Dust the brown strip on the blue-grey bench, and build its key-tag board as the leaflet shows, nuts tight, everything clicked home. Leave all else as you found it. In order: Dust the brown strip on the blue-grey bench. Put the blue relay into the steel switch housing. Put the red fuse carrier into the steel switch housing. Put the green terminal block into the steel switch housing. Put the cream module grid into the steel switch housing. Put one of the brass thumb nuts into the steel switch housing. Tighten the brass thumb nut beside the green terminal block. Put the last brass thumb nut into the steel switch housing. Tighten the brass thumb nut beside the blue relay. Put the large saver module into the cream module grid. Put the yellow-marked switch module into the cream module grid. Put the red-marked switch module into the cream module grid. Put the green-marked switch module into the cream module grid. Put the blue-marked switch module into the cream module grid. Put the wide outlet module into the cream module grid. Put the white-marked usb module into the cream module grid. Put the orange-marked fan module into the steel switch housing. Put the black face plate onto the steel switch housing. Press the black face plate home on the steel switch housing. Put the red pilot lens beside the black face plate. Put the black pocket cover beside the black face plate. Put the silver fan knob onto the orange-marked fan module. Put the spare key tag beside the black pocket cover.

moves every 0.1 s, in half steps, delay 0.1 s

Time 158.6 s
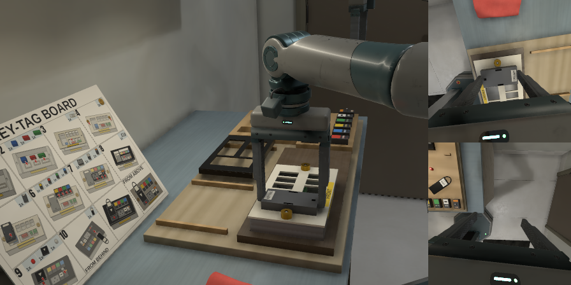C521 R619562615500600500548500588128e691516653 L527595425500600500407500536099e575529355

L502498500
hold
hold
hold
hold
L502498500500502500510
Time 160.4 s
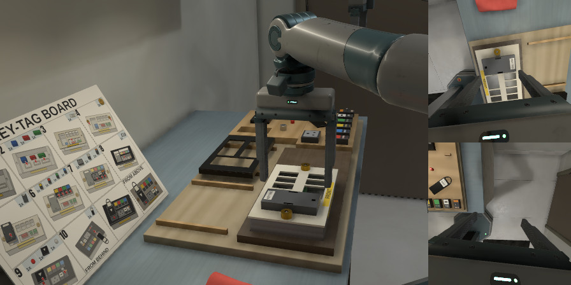C521 R618562614500600500548500588128e691516653 L532588434500600500407500537107e571529358

L580496653500500500462
L582498653
L582498653
L581498653502500498500e404508650
L581498653
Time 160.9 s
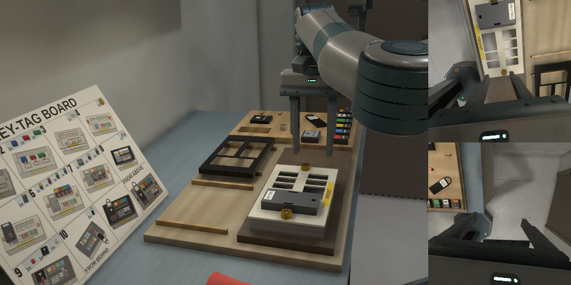C521 R618562615500600500548500588128e691516653 L547587464499600499407500537057e551531380

L579498653
L581498653
L582498655
L581498653e461504695
L581500653e477498697
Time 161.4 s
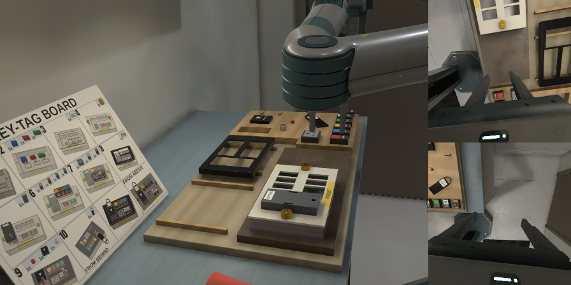C521 R618562615500600500548500588128e691516653 L563587495500600499407500537057e535533417

L579502651
L577506645
L569512632
L554522603
L539528572
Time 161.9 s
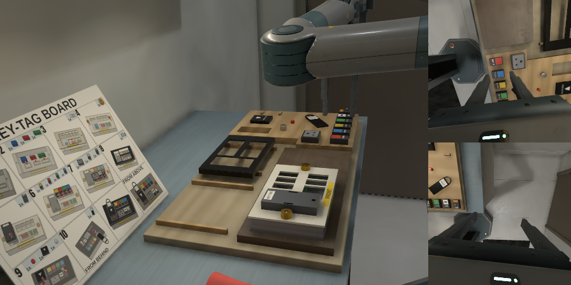C521 R618562615500600500548500588128e691516653 L578588525500600499407500537057e533533455

L522524540
hold
hold
hold
hold
